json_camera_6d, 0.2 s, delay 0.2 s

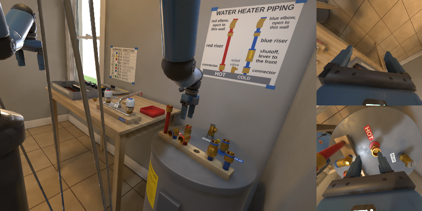R 156 59 790, -13 95 28, 78 -8 62, 48. L -629 -199 715, -18 91 38, -98 -20 1, 94. Camera 387, 13 -95 -28
{"right": {"position": [0.156, 0.059, 0.790], "rotation": [-0.608, -0.303, 0.734, 0.783, -0.077, 0.617], "gripper": 0.048}, "left": {"position": [-0.629, -0.199, 0.715], "rotation": [-0.082, 0.375, -0.923, -0.980, -0.198, 0.007], "gripper": 0.094}}

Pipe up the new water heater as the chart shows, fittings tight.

{"right": {"position": [0.124, 0.014, 0.765], "rotation": [-0.990, -0.140, 0.026, 0.064, -0.279, 0.958], "gripper": 0.048}, "left": {"position": [-0.628, -0.199, 0.715], "rotation": [-0.081, 0.375, -0.923, -0.980, -0.198, 0.006], "gripper": 0.094}}
